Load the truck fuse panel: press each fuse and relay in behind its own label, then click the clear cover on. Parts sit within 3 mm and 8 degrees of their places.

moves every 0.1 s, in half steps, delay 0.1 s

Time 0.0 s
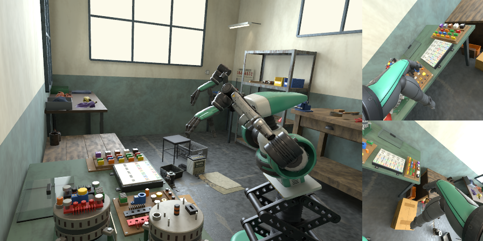C513 R530551595500600499400500494096t515488623i521606624m504606625r487607622l472604602e580552661 L522572507501600500600499506096t515512623i521394624m504394625r487393622l472396602e584561442

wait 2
Ri501500500r500489501l500498501
Ri502500500m501500500r500458494l502476507
Rm502500500r502436467l506446496
Rm502500500r503448447l507438468
Ri501500500r502476454l504461454
Rr501496475l502487462
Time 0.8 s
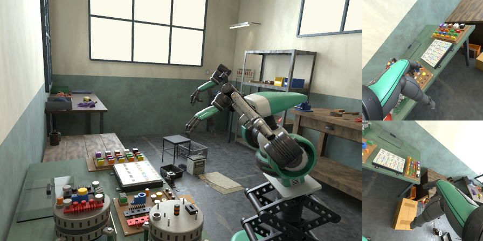C513 R530551595500600499400500494096t515488623i523606624m506606625r489544592l477551599e580552661 L522572507501600500600499506096t515512623i521394624m504394625r487393622l472396602e584561442

Rr500500493l500501484
Rl501500495
R503496500r500500498 L503496500
R503486500l500500498e494496497 L503486500e494498503
R504476499e492488497 L503474500e493494504
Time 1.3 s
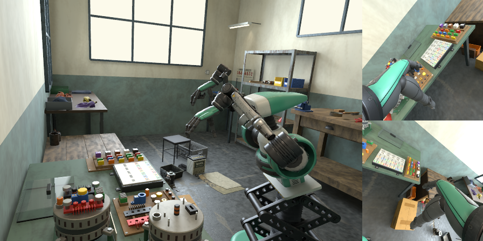C513 R530551595500600499400500494096t515488623i524605624m506606625r490540567l479539561e580552661 L522572507501600500600499506096t515512623i521394624m504394625r487393622l472396602e585561442

R506466500500500503500l500500499e496476498 L503466500500500503500e496482504
R506460500e501466499 L504460502e501472504
R506452500e503460497 L504452502e503464506
R503448500e502454493 L503448500e503460509
R500444500e504450493 L500444500e504456510
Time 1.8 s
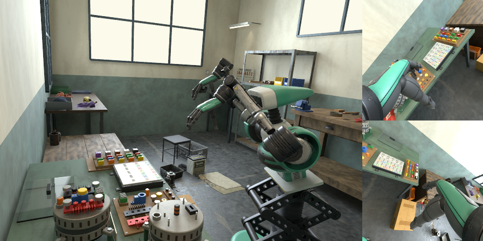C513 R531541595499600499400499494096t515488623i524605624m506606625r490540566l478539560e580545660 L523562508499600500600501506096t515512623i521394624m504394625r487393622l472396602e584556444

R500448500e509450495 L500448500e505456509
R500454500e509454497 L500454500e508460506
R500454500e509456497 L500456500e508460506
R500456500e510456499 L500458500e508460506
R500458500e510456499 L500458500e510460505
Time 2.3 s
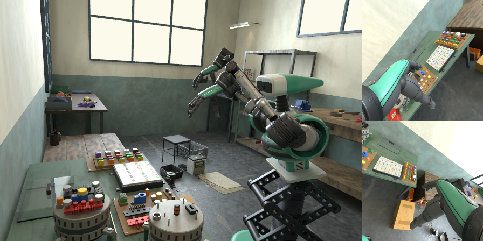C513 R531527595499600499400499494096t515488623i524605624m506606625r490540566l478539560e582532659 L523549508499600500600501506096t515512623i521394624m504394625r487393622l472396602e585544446

R500456500e510456499 L500456500e510458505
R501454499e510454496 L500454500e508458506
R500460500e509460497 L500460500e508462506
R499464499e507462499 L500464500e507466504
R499456499e507458496 L499458501e507462507
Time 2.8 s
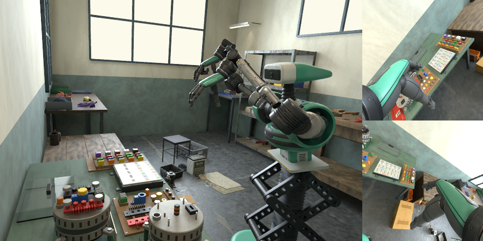C513 R531516595499600499400499494096t515488623i524605624m506606625r490540566l478539560e584520658 L524538508499600500600501506096t515512623i521394624m504394625r487393622l472396602e587533448

R500458500e509458497 L500458500e507462507
R500460500e507460499 L500460500e505464506
R500458500e507458499 L500458500e505462506
R500456500e509456497 L499456499e507460507
R499458501e507458496 L499458499e504462507
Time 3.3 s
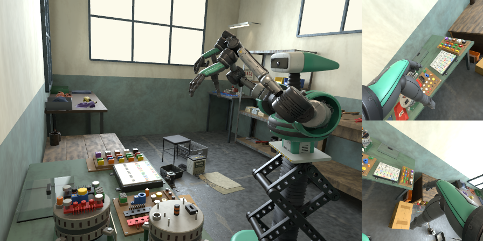C513 R531505595499600499400499494096t515488623i524605624m506606625r490540566l478539560e586509657 L523527508499600500600501506096t515512623i521394624m504394625r487393622l472396602e589523450

R497462500e504464496 L500464500e504466507
R499462499e504464496 L499462501500500500500e503468506
R499466499e504466499 L497466500e501470507
R500462500e503462497 L500462500e501468507
R500456500e504458496 L500458500e503464509
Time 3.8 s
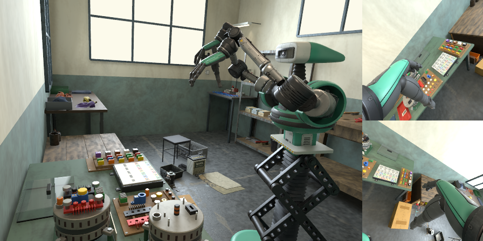C513 R531495595499600499400499494096t515488623i524605624m506606625r490540566l478539560e587499656 L523517507500600500600500507096t515512623i521394624m504394625r487393622l472396602e590515451

R500460500e504460496 L500460500500500500500e501466507
R499466499e503466497 L500466500e500472508
R497468500e501468499 L497468500e498474507
R497472500e501468501 L497472500e500476506
R499480501e500478500 L500482500e498486507
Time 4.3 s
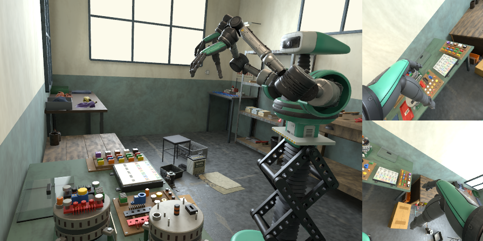C513 R530486595499600499400499494096t515488623i524605624m506606625r490540566l478539560e588490655 L523507507500600500600500507096t515512623i521394624m504394625r487393622l472396602e590506453

R500492500501500499500 Le494502508
Re497502497 L500502500e494508505
hold
hold
hold
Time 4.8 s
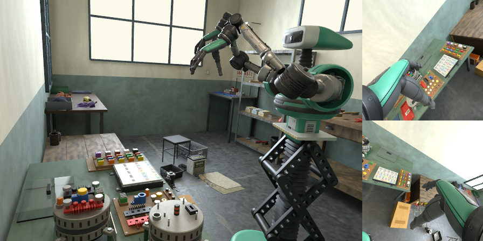C513 R530484595500600500400500494096t515488623i524605624m506606625r490540566l478539560e588487655 L522506507500600499600500507096t515512623i521394624m504394625r487393622l472396602e589506454

Ri500498501 L504496499
R501496501t500506501i500491501m500494500 L515502489
Rt500511501i500486501m500488500 L523510475
R501496499t500511501i500488500m500488500 L538522456
Rt500512500i500490499m500488500 L550528442
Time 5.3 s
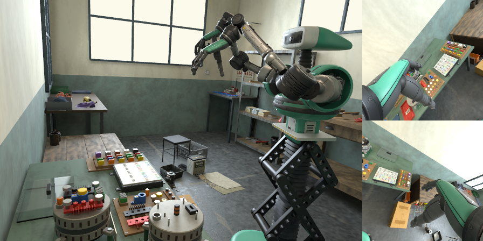C513 R530483595500600500400500494090t515493624i524596626m506601625r490540566l478539560e588487655 L525506505500600500600500506096t515512623i521394624m504394625r487393622l472396602e591507452

Rt500513500i500489500m500488500 L559532434500500497500
Rt500513500i500488500m500488500 L562534431
Rt500513500i500487500m500488500 L563536430
Rt500511500i500488500m500488500 L562536431500500500500
Rt500510500i500488500m500488500 L562534431
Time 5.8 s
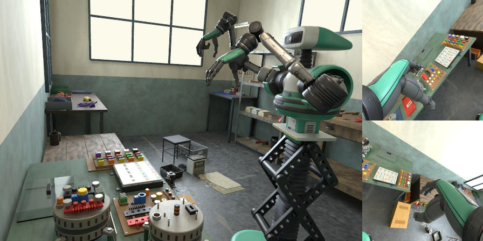C513 R530483595500600500400500494053t515512624i524578625m506582625r490540566l478539560e588487655 L539515488500600500600500507096t515512623i521394624m504394625r487393622l472396602e610513436

Rt500509500i500488500m500488500 L563534433
Rt500509500i500495500m500488500 L560532435
Rt500510500i500495500m500495500 L554530441
Rt500505500i500497500m500495500 L541522453
Rt501513496i499490498m500493497r500501499l501500499 L529516467
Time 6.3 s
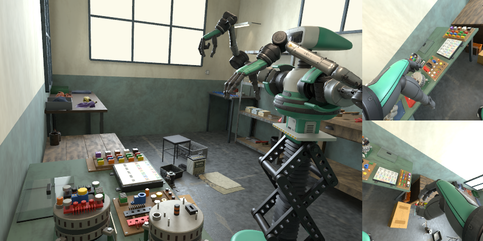C513 R530483595500600500400500494023t515526624i524565625m506564626r490540566l478539560e588487655 L555524471500600499600500506096t515512623i521394624m504394625r487393622l472396602e642510427

Rt500501500i500499500m500497500r500501500l501500500 L513508482
Rt501507498i500496499m500496499 L503502494
Rt502520493i499491497m500491496r500500498l500500498
Rt500498500i500501500m500501500r500499500l499500500
Rt499493502i500505501l500500501
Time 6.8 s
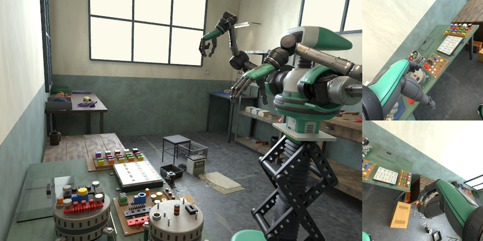C513 R530483595500600500400500494000t516543620i523554623m506555622r490540565l479539559e588487655 L559527467501600499600499506096t515512623i521394624m504394625r487393622l472396602e652507427

R501498499497498500500t499488504i501507502m500507503r500500501l500500501
R499500496494496500500
R497502491490492498500
R499502487486488497500
R499500482482484495500
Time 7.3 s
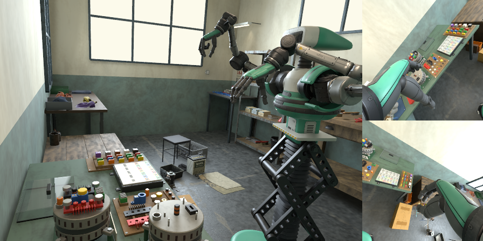C513 R530483594500600496400500491015t515532624i524561625m506561625r490540566l478539559e588488655 L559526467501600499600499506096t515512623i521394624m504394625r487393622l472396602e651507427

R499498476476480495500
R501492472470476498500
R502488473465474497500
R502482476456474497500e495542513
R502472479451472497500
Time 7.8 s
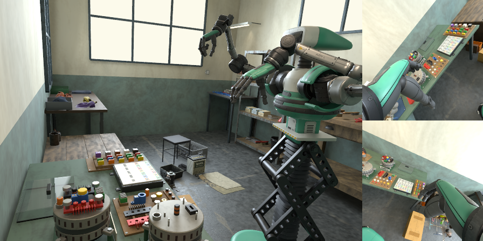C513 R530482587506596474404499472015t515532624i524562625m506561625r490540566l478539559e587493657 L559527467501600499600499506096t515512623i521394624m504394625r487393622l472396602e651507427

R503462483445472500500
R502450493439476502500
R500436506433478505500
R499426520428482505500
R499418534422484502500
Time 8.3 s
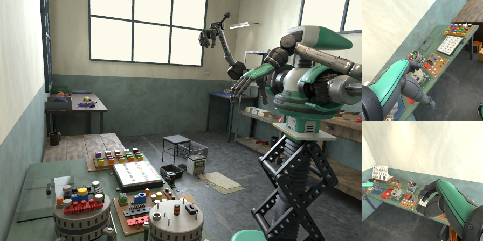C513 R530470582515572433413478457015t515532624i524562625m506561625r490540566l478539559e587505661 L559527467501600499600499506096t515512623i521394624m504394625r487393622l472396602e652506427

R499414542418486497500
R503418544415486489500
R507426537412480476500
R512438524409466459500e492576480
R515454513406448440500e486586464
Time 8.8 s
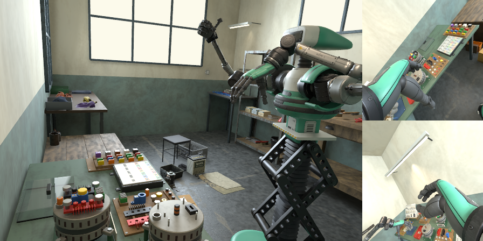C513 R531447592528508404415455472015t515532624i524562625m506561625r490540566l478539559e589520662 L559526467501600499600499506096t515512623i521394624m504394625r487393622l472396602e652506427

R515470510406428426500e485596449
R509484519406414418500e487600436
R497496535409408415500e495602428
R481512550414406419500e505598427
R464530561416410422500e515590428
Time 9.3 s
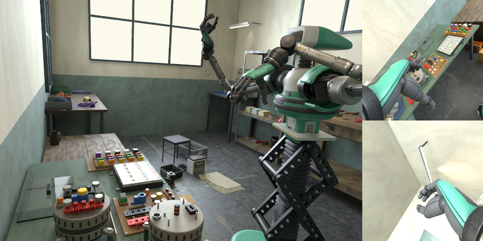C513 R534437601545418464418479447015t515532624i524562625m506561625r490540566l478539559e587544650 L559527467501600499600499506096t515512623i521394624m504394625r487393622l472396602e652506427

R450552563422416425500e523582434
R440572556427418428500e530574439
R441586542433420431500
R447598525438420434500
R460608507443420439500e548558446
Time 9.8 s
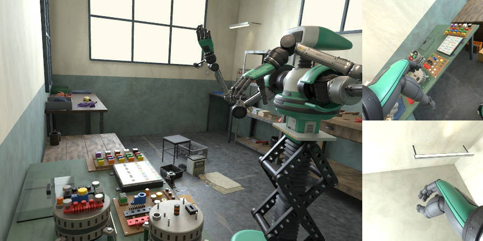C513 R518452619478412542457470415015t515532624i524562625m506561625r490540566l478539559e593564634 L559526467501600499600499506096t515512623i521394624m504394625r487393622l472396602e652506427

R473616492448420442500e555554448
R488626484452420443500e565552450
R502646484457422442500e579552456
R514672495464430438500e596548468
R525694515474444434500e609540485
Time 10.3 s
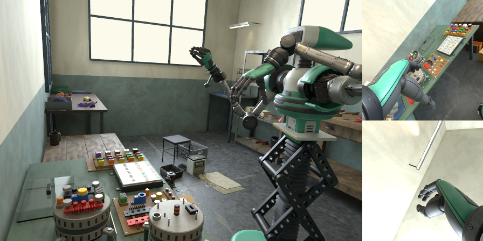C513 R509487618412464532495441419015t515532624i524562625m506561625r490540566l478539559e609578622 L559527467501600499600499506096t515512623i521394624m504394625r487393622l472396602e652506427

R536706538487460433500e613528504
R548710557497474432500e613516518
R563708570504482431500e609506529
R582696576508486430500e606494535
R599680577508490432500e602486536
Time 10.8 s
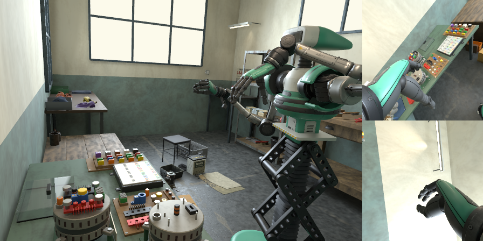C513 R521542627403523501484435426015t515532624i524562625m506561625r490540566l478539559e639585622 L559526467501600499600499506096t515512623i521394624m504394625r487393622l472396602e652506427

R615658576508492435500e598478534
R625636575506492437500e591470536
R631612569503492439500e584464534
R632590565503494442500e575462531
R632570560505494446500e568460529
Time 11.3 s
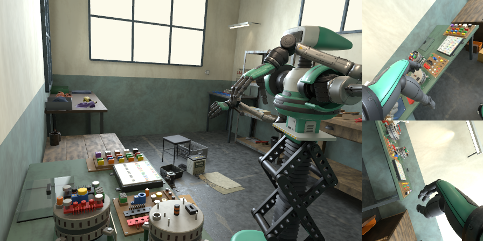C513 R554582645430572495459454421015t515532624i524562625m506561625r490540566l478539559e664579630 L559526467501600499600499506096t515512623i521394624m504394625r487393622l472396602e652506427

R627552554503494451500e561458527
R620538549501496455500e554458523
R610526545501498458500
R599514539501498460500
R589506534501498466500
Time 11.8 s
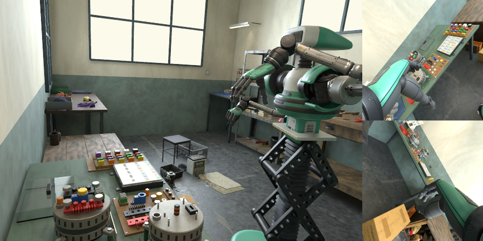C513 R589595657466594493447475419015t515532624i524562625m506561625r490540566l478539559e680569635 L559526467501600499600499506096t515512623i521394624m504394625r487393622l472396602e652506427

R578502528501498472500
R566498523502498476500
R552496520502498479500
R539494515501498483500
R528496509500500489500
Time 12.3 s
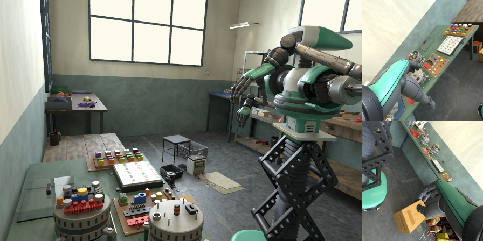C513 R611595664491599493444489418015t515532624i524562625m506561625r490540566l478539559e689559638 L559526467501600499600499506096t515512623i521394624m504394625r487393622l472396602e652506427

R515498505500500494500
R507498502
hold
hold
hold
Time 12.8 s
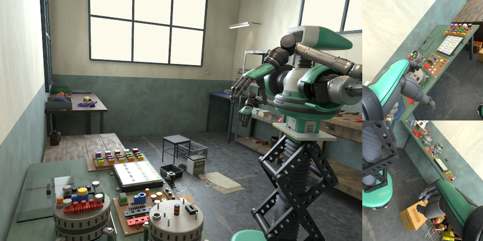C513 R614594665495600493444491418015t515532624i524562625m506561625r490540566l478539559e690558639 L559526467501600499600499506096t515512623i521394624m504394625r487393622l472396602e652506427

B501500502
B505498508
B510496517
B516493528
R494502503 B522491538
B528489547
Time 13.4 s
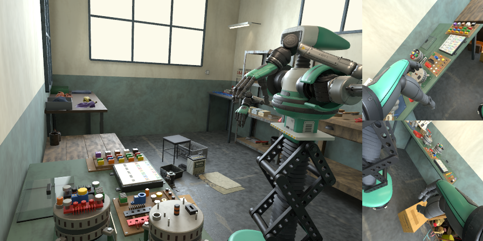C513 R603594664495600493449491415015t515532624i524562625m506561625r490540566l478539559e677558644 L560526463500600500599500512096t515512623i521394624m504394625r487393622l472396602e655506430

B533488555
B537487562
B541486569
B544485574
B547484579
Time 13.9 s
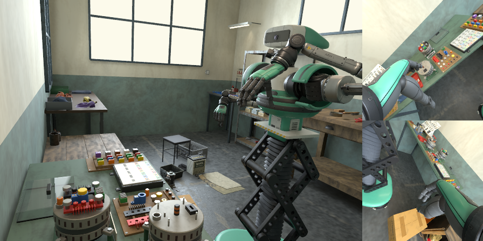C513 R566594658497600492466491406015t515532624i524562625m506561625r490540566l478539559e645558651 L562526453501600500595500531096t515512623i521394624m504394625r487393622l472396602e661506437

B548483582
B550483584
B550483584
B550483583
B548483581
